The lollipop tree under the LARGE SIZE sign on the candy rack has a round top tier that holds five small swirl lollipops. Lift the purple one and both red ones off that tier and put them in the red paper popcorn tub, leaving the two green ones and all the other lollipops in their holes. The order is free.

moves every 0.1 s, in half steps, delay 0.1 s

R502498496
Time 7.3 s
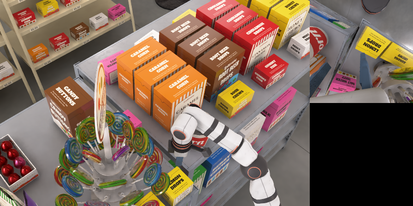C551 R529788414500600500496500400096e587759395

R502494496
R500484498e500486502
R500472498e500470502
R502458496e500462502
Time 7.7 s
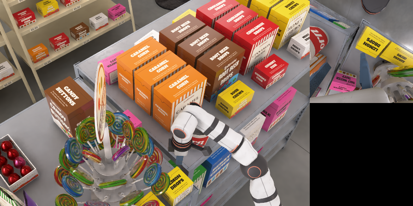C551 R529784414500600500496500400096e586756395

R502448496e494462497
R500450498e492462499
R500458498e498462502
R500460498e502460502
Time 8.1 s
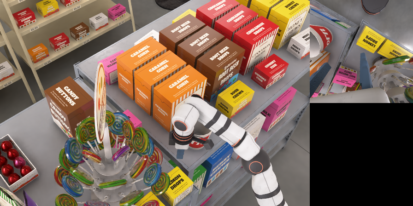C551 R529774414500600500496500400096e585749394

R502458496e502458502
R502456496e500460502
R502458496e500462502
R502462496e500462502
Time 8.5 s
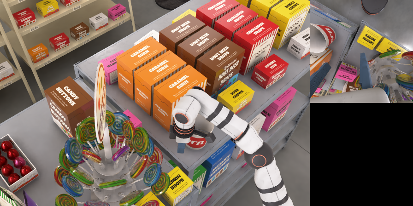C551 R529764414500600500496500400096e586738394

R500462498e500462502
R500464498e502460504
R502474498e507464507
R502488496e505480505
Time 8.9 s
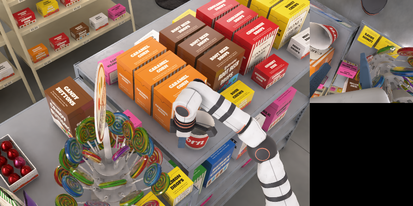C551 R529757414500600500496500400096e586729395

hold
hold
hold
hold
R502494498499498506460
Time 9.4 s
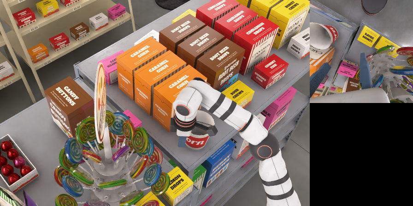C551 R529757414500600500496500400096e587728395

R502488502497496512460
R501482506494494517460
R501478508493492521465
R499472510493492527500
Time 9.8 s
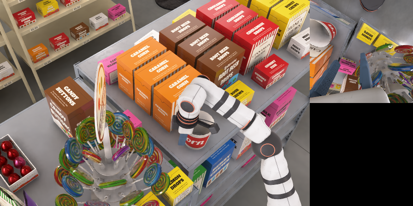C551 R528755415492600497499497400055e590728396

R499468510492490533500
R499466510492490535500
R499466512492490533500
R499466512492490533500
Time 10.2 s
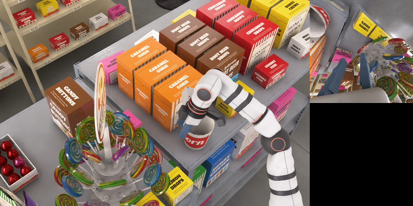C551 R528747418467594488509491401043e599730402

R499464510494492535500
R499464510494492535500
R499464510494492535500
R499462510494492535500
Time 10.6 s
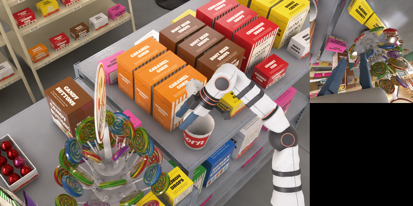C551 R528739421444581480519489402043e607734407

R501462510494494535500
R501462510496494536500
R501460510496494536500
R501460510494496535500
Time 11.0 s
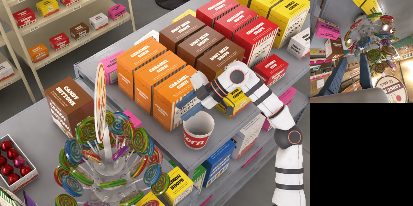C551 R528731424426562474527492404043e613739411

R501460512494496535500
R503460510496496536500
R503460510495498538500
R503458510493498537500
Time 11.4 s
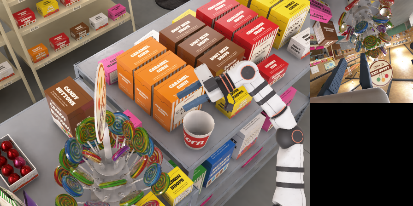C551 R528722428413538470531496405043e616747415

R505456511494498535500
R505456511494500535500
R507458511492500535500
R507458511491500537500
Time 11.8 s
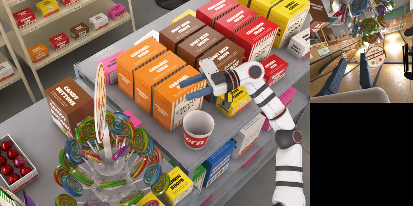C551 R530712431406511468533501405043e617754419

R506456513491502537500
R509458511492502533500
R509460509492502531500
R507468507493502525500
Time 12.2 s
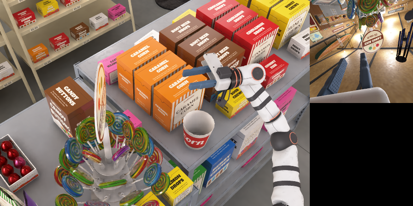C551 R532703434406484469531504405043e616762421

R505478505494502519500
R502488500
hold
R500498496
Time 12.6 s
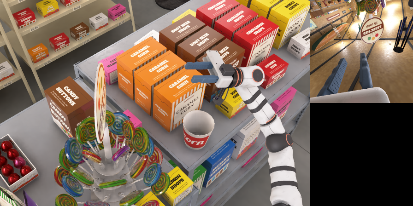C551 R533699436408473471529504404043e614765422

hold
R500500496
hold
hold
R498498502500502504500
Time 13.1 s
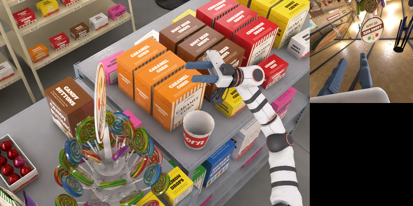C551 R533699436408473471529504405043e614765422

R495494511497506510500
R488490529494512517500
R484486546491520523500
R482482562486526531500
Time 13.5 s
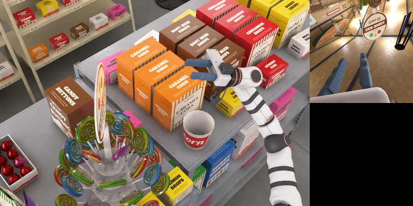C551 R531697441410463478523503403043e611769423

R481482572482532536500
R482488582477540538500
R481496586471544537500
R482506584466548534500
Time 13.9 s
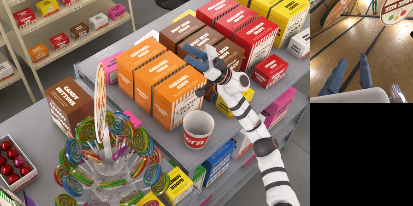C551 R528694459421439508497492400043e600779422

R484516579462550530500
R484528567459548523500
R482538550456546517500
R480546534452542510500
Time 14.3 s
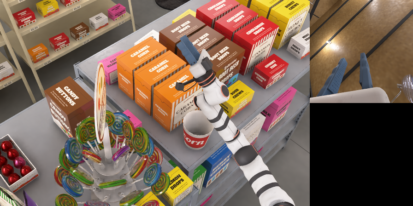C551 R524698474441433546470465411043e588785419

R478554517451534504500
R473556503452528498500
R473552491456520495500
R474544479463514493500
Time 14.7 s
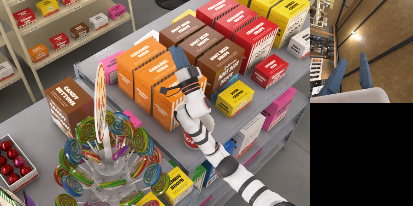C551 R519710480460455580451437440043e570788409

R481534476471510492500
R487524478479504493500
R494512487486502496500
R499504494
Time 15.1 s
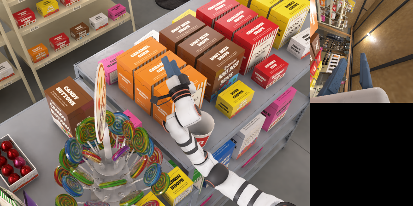C551 R513719475465478591443428460043e560786400

hold
hold
hold
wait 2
R505498495
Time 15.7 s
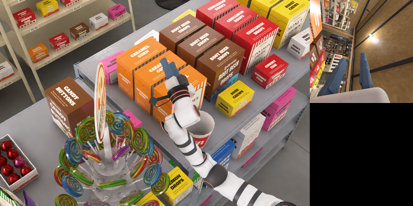C551 R513719475465479591443428462043e560785400

R507496495
R505496495
hold
hold
hold
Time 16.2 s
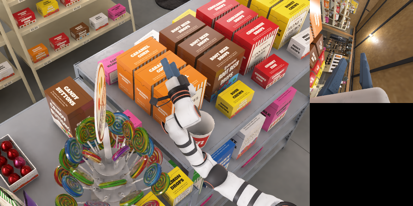C551 R514719474465479591443428462043e560786400

R498492480496498500500
R493484461490498497500
R485478442485496494500
R479474425481492492500
